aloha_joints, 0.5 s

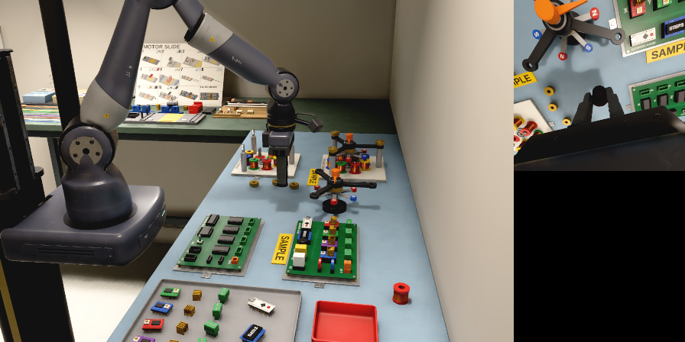R joints -19 34 92 0 54 21, 469 140 92, 0 1 -100, -4 -100 -1, 27. Torso joints 512. Base. Camera 570 -952 540, -14 92 -37, 99 14 -3
[-0.326, 0.585, 1.614, 0.006, 0.937, 0.365, 0.24, 0.512, 0.000, 0.000, 0.000]

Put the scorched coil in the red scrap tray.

[-0.021, 0.613, 1.561, 0.000, 0.962, 0.064, 0.00, 0.512, 0.000, 0.000, 0.000]
